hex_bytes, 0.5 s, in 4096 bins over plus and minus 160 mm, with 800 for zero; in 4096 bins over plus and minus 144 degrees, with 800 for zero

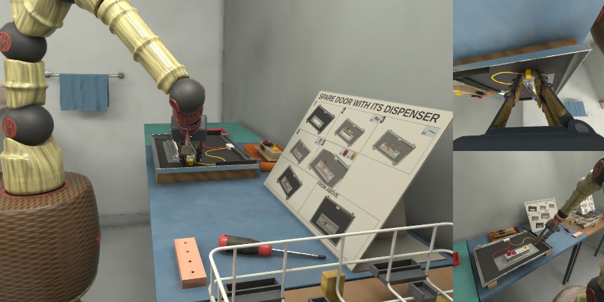R -100 272 978, -4 71 70, -100 0 -6, 27. Camera 301, 1 25 97, 100 -2 0

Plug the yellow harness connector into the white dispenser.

800800800800800800FFA
